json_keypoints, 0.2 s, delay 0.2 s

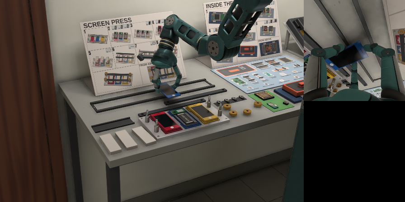R 453 -152 906, 1 0 -100, -18 -98 0, 58, tips 0 -38 152, 31 18 152, -34 19 152. Base. Camera -69 1199 1596, 35 -82 -46, -92 -39 1
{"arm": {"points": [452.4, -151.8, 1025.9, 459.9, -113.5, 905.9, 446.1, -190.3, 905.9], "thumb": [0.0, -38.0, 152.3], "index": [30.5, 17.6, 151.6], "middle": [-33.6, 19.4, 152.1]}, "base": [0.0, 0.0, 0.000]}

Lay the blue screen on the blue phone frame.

{"arm": {"points": [384.0, -73.7, 1032.0, 390.8, -42.8, 912.0, 377.0, -104.5, 912.0], "thumb": [0.0, -25.4, 149.2], "index": [18.7, 10.7, 147.6], "middle": [-17.6, 8.4, 147.1]}}
